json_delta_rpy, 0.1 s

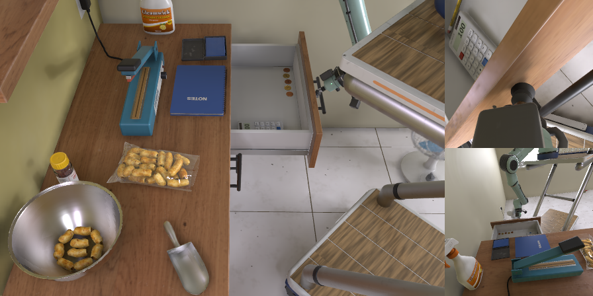R 613 -122 493, 52 52 -68, 21 -85 -49, 40. Camera 81 766 1406, 48 -45 -76, -69 -72 -1

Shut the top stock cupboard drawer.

{"arm": {"position": {"x": 14.6, "y": 14.4, "z": -0.2}, "rotation": {"roll": 0.4, "pitch": -0.6, "yaw": -0.1}}}
